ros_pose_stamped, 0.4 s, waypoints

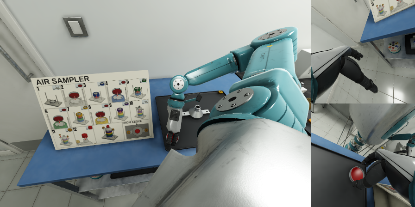R 220 -324 887, 0 0 -100, -36 93 0, 63, tips 15 9 125, 21 86 126, 4 87 125. L 364 196 892, -6 0 -100, -100 0 6, 96, tips 15 12 123, 21 -106 124, 4 -106 125. Base. Head -53 46. Camera 118 -64 1362, 42 -55 -72, -80 -61 0
right_pose: {position: {x: 0.2196, y: -0.3238, z: 0.8869}, orientation: {x: 0.184, y: -0.983, z: 0.002, w: 0.001}}
right_gripper: {position: 0.0630}
right_thumb: {thumb_x: 0.0151, thumb_y: 0.0087, thumb_z: 0.1247}
right_index: {index_x: 0.0208, index_y: 0.0863, index_z: 0.1256}
right_middle: {middle_x: 0.0041, middle_y: 0.0871, middle_z: 0.1252}
left_pose: {position: {x: 0.3643, y: 0.1958, z: 0.8922}, orientation: {x: 0.707, y: -0.707, z: -0.022, w: 0.021}}
left_gripper: {position: 0.0960}
left_thumb: {thumb_x: 0.0151, thumb_y: 0.0120, thumb_z: 0.1231}
left_index: {index_x: 0.0212, index_y: -0.1057, index_z: 0.1242}
left_middle: {middle_x: 0.0041, middle_y: -0.1062, middle_z: 0.1253}
base: {forward: 0.0000, left: 0.0000, turn_left: 0.000}
head: {pan: -0.919, tilt: 0.801}

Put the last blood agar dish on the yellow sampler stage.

right_pose: {position: {x: 0.2191, y: -0.3232, z: 0.8734}, orientation: {x: 0.184, y: -0.983, z: 0.002, w: 0.001}}
right_gripper: {position: 0.0684}
right_thumb: {thumb_x: 0.0152, thumb_y: 0.0050, thumb_z: 0.1246}
right_index: {index_x: 0.0208, index_y: 0.0885, index_z: 0.1256}
right_middle: {middle_x: 0.0039, middle_y: 0.0889, middle_z: 0.1252}
base: {forward: 0.0001, left: 0.0001, turn_left: 0.000}
